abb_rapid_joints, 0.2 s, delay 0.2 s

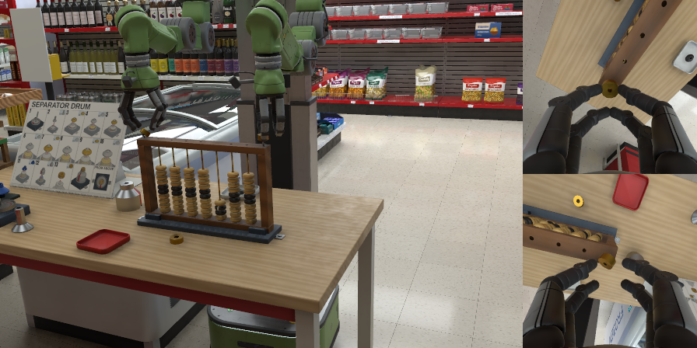R joints -8 9 78 19 131 133 -142, 579 -130 1064, 0 0 -100, 19 -98 0, 35, tips 18 -25 146, 18 25 146, -18 25 147, -18 -25 147. L joints 3 31 25 63 105 166 128, 614 229 1063, 0 -1 -100, -89 -46 0, 20, tips 19 18 146, 18 -18 147, -18 -5 143, -18 6 143. Torso joints 825. Base. Camera 1817 652 1372, -89 -33 -31, -34 94 -5
T_ROB_R: MoveAbsJ [-7.8,8.7,77.6,19.1,130.9,133.3,-142.4], vmax, fine, tool0;
T_ROB_R: g_MoveTo 34.7;
T_ROB_R: Set_thumb [18.4,-25.3,146.3];
T_ROB_R: Set_index [18.4,25.4,146.4];
T_ROB_R: Set_middle [-18.4,24.7,146.8];
T_ROB_R: Set_ring [-18.4,-25.0,146.6];
T_ROB_L: MoveAbsJ [3.5,31.0,24.6,62.9,104.6,165.5,128.2], vmax, fine, tool0;
T_ROB_L: g_MoveTo 19.9;
T_ROB_L: Set_thumb [18.7,17.7,146.0];
T_ROB_L: Set_index [18.4,-18.1,146.5];
T_ROB_L: Set_middle [-18.4,-5.3,143.0];
T_ROB_L: Set_ring [-18.4,6.5,143.0];
Set_torso [825.1];
Set_base [0.0,0.0,0.0];

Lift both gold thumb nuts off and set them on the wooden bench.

T_ROB_R: MoveAbsJ [-9.5,9.3,70.8,28.2,127.2,138.5,-103.6], vmax, fine, tool0;
T_ROB_R: g_MoveTo 36.2;
T_ROB_R: Set_thumb [18.4,-26.0,147.1];
T_ROB_R: Set_middle [-18.4,25.5,147.0];
T_ROB_R: Set_ring [-18.4,-25.9,146.6];
T_ROB_L: g_MoveTo 5.1;
T_ROB_L: Set_thumb [18.7,5.1,141.1];
T_ROB_L: Set_index [18.4,0.6,139.3];
T_ROB_L: Set_middle [-18.4,2.5,138.8];
T_ROB_L: Set_ring [-18.4,-1.4,138.9];
Set_base [-0.1,0.0,0.0];
